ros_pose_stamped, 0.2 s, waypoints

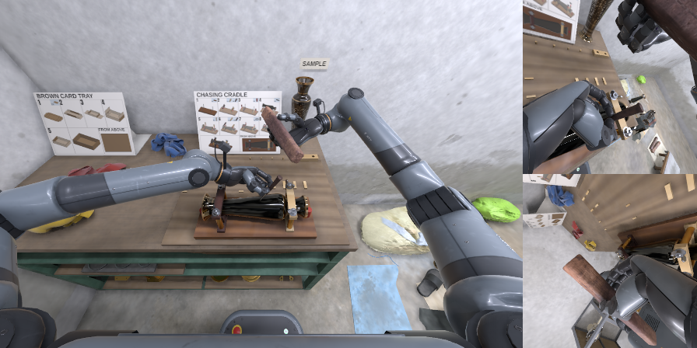R 582 -46 328, -32 79 53, -17 50 -85, 30, tips 16 24 123, 26 71 125, 6 70 125, -14 66 120. L 450 -27 185, -51 -79 -35, -83 32 46, 0, tips 18 -35 107, 24 -52 109, 6 -45 64, -14 -43 57. Base. Head 0 47. Camera 129 -1 603, 68 0 -73, 0 -100 0
right_pose: {position: {x: 0.5816, y: -0.0455, z: 0.3280}, orientation: {x: -0.474, y: -0.102, z: 0.152, w: 0.861}}
right_gripper: {position: 0.0297}
right_thumb: {thumb_x: 0.0165, thumb_y: 0.0243, thumb_z: 0.1233}
right_index: {index_x: 0.0257, index_y: 0.0707, index_z: 0.1248}
right_middle: {middle_x: 0.0056, middle_y: 0.0704, middle_z: 0.1247}
right_ring: {ring_x: -0.0143, ring_y: 0.0665, ring_z: 0.1203}
left_pose: {position: {x: 0.4497, y: -0.0272, z: 0.1850}, orientation: {x: 0.565, y: -0.597, z: 0.137, w: 0.553}}
left_gripper: {position: 0.0000}
left_thumb: {thumb_x: 0.0176, thumb_y: -0.0351, thumb_z: 0.1074}
left_index: {index_x: 0.0244, index_y: -0.0522, index_z: 0.1094}
left_middle: {middle_x: 0.0056, middle_y: -0.0449, middle_z: 0.0638}
left_ring: {ring_x: -0.0136, ring_y: -0.0431, ring_z: 0.0566}
base: {forward: 0.0000, left: 0.0000, turn_left: 0.000}
head: {pan: 0.001, tilt: 0.821}

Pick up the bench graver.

right_pose: {position: {x: 0.5832, y: -0.0409, z: 0.3287}, orientation: {x: -0.479, y: -0.141, z: 0.194, w: 0.844}}
right_gripper: {position: 0.0156}
right_thumb: {thumb_x: 0.0196, thumb_y: 0.0518, thumb_z: 0.1145}
right_index: {index_x: 0.0246, index_y: 0.0521, index_z: 0.1193}
right_middle: {middle_x: 0.0056, middle_y: 0.0613, middle_z: 0.1223}
right_ring: {ring_x: -0.0143, ring_y: 0.0638, ring_z: 0.1198}
left_pose: {position: {x: 0.4506, y: -0.0182, z: 0.1864}, orientation: {x: 0.549, y: -0.604, z: 0.147, w: 0.558}}
left_gripper: {position: 0.0004}
left_thumb: {thumb_x: 0.0218, thumb_y: -0.0509, thumb_z: 0.1000}
left_index: {index_x: 0.0234, index_y: -0.0353, index_z: 0.0944}
left_middle: {middle_x: 0.0056, middle_y: -0.0445, middle_z: 0.0638}
left_ring: {ring_x: -0.0133, ring_y: -0.0416, ring_z: 0.0572}
base: {forward: -0.0002, left: 0.0000, turn_left: -0.001}
